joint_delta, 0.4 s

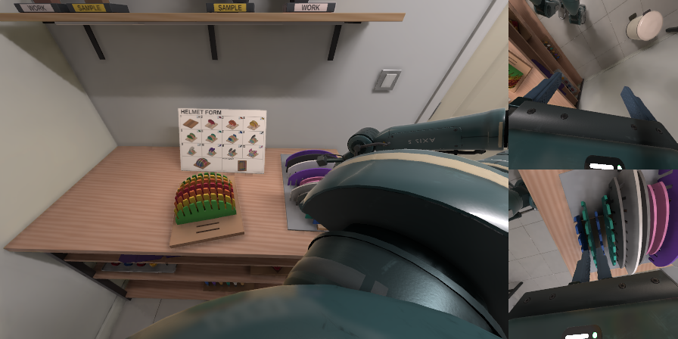R joints 61 126 -92 124 -90 59 -45, 163 -524 143, 1 0 -100, 68 -74 1, 13. L joints 169 73 -126 119 -51 115 -131, 271 330 458, 1 0 -100, 0 100 0, 110. Torso joints 468. Base. Head -45 41. Camera 89 -60 585, 54 -54 -65, -71 -71 0

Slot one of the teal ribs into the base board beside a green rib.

R494487494500489496520500 L500499500500500499500500 B500500500
